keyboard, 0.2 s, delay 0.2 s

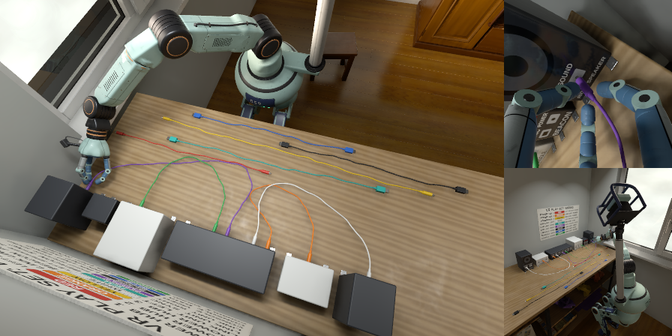R -615 822 343, -25 54 -80, 18 84 51, 24, tips 0 -19 147, 17 10 147, -17 10 147. Base. Camera 1649, -5 91 41, 100 6 0

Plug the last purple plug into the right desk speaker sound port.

> f1 w2 k2 x11 thumb 0 0 1 index 0 0 2 middle 0 0 1
